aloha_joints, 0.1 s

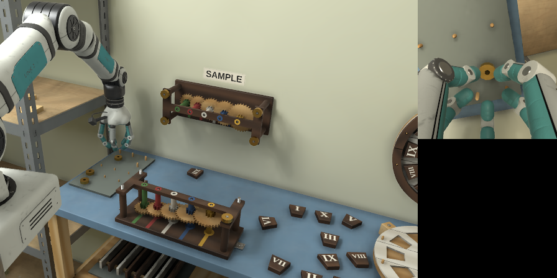R joints 0 62 65 0 53 -6, 739 -3 75, 0 0 -100, 99 11 0, 38, tips 0 -27 146, 25 -8 146, 16 22 146, -16 22 147, -25 -9 146. Torso joints 778. Base. Camera -422 -462 688, 90 10 -43, 14 -99 6
[0.005, 1.076, 1.135, -0.002, 0.930, -0.112, 0.24, 0.000, -0.027, 0.146, 0.025, -0.008, 0.146, 0.016, 0.022, 0.146, -0.016, 0.022, 0.147, -0.025, -0.009, 0.146, 0.778, 0.000, 0.000, 0.000]

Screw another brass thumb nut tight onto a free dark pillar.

[0.004, 1.118, 1.117, -0.003, 0.908, -0.214, 0.24, 0.000, -0.027, 0.146, 0.025, -0.008, 0.146, 0.017, 0.021, 0.146, -0.015, 0.022, 0.147, -0.025, -0.009, 0.146, 0.778, 0.000, 0.000, 0.000]
